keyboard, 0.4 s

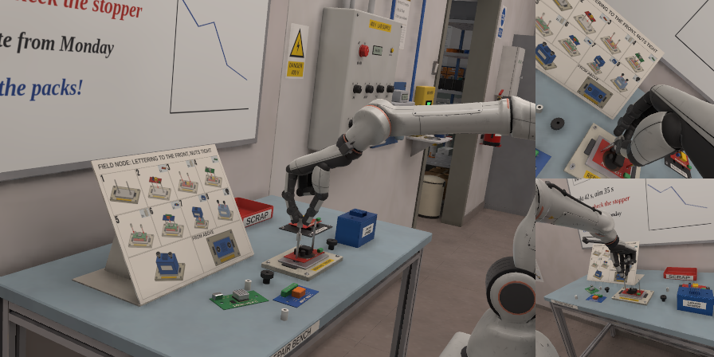R 120 379 1400, -5 100 3, -86 -6 51, 4, tips 21 52 177, 33 76 178, 9 77 178, -15 59 84, -31 57 76. Base. Camera 513, 2 21 98, 99 -10 0

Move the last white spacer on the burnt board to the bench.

> a6 r11 w35 x4
